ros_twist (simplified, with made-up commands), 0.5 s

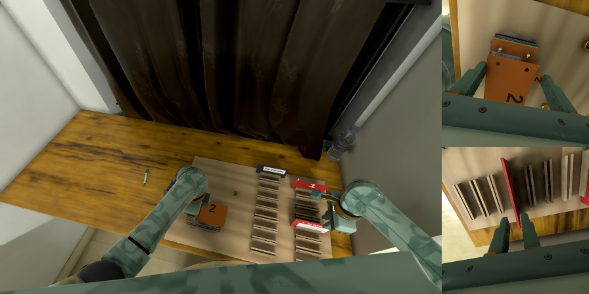R 256 -371 874, 0 0 -100, 95 -31 0, 20. L 354 52 836, 0 0 -100, 95 -31 0, 90. Base. Camera 96 -7 1541, 60 -5 -80, -9 -100 0

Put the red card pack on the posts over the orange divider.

right_twist: {linear: {x: 0.001, y: 0.000, z: -0.017}, angular: {x: 0.00, y: 0.00, z: 0.00}}
right_gripper: {position: 0.020}
left_twist: {linear: {x: 0.005, y: 0.016, z: -0.001}, angular: {x: 0.00, y: 0.02, z: 0.00}}
left_gripper: {position: 0.087}
cmd_vel: {linear: {x: 0.000, y: 0.000}, angular: {z: 0.000}}
